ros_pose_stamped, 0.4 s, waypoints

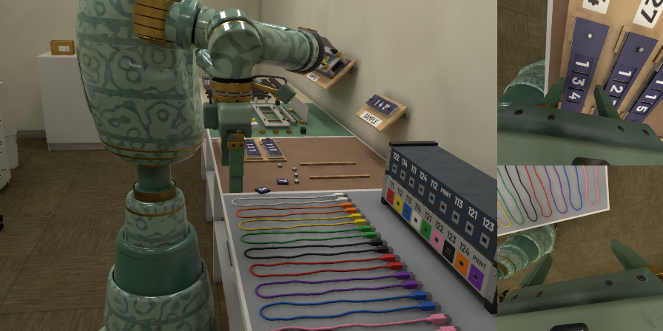R 159 -580 289, 0 0 -100, 0 -100 0, 110. L 274 364 44, 1 0 -100, 100 -1 1, 55. Base. Camera 74 -1277 557, 15 93 -34, 99 -15 3
right_pose: {position: {x: 0.1593, y: -0.5796, z: 0.2895}, orientation: {x: -1.000, y: 0.000, z: -0.002, w: 0.000}}
right_gripper: {position: 0.1100}
left_pose: {position: {x: 0.2737, y: 0.3640, z: 0.0435}, orientation: {x: 0.712, y: 0.702, z: 0.002, w: 0.002}}
left_gripper: {position: 0.0551}
base: {forward: 0.0000, left: 0.0000, turn_left: 0.000}

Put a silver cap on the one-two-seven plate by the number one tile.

right_pose: {position: {x: 0.1594, y: -0.5799, z: 0.2893}, orientation: {x: -1.000, y: 0.000, z: -0.002, w: 0.000}}
left_pose: {position: {x: 0.3744, y: 0.2600, z: 0.0654}, orientation: {x: 0.712, y: 0.702, z: 0.002, w: 0.001}}
left_gripper: {position: 0.0271}
